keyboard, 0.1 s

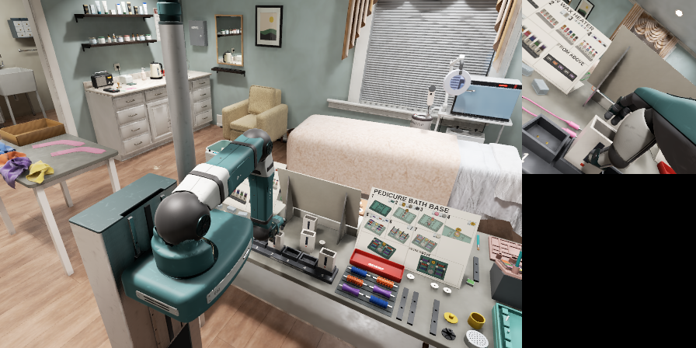R 76 846 1064, 10 93 36, 49 -36 79, 56, tips 15 11 124, 21 82 125, 4 82 125. Base. Camera 958, 1 46 89, 100 -1 0

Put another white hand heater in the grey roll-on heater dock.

> d5 r18 w1 k1 z2
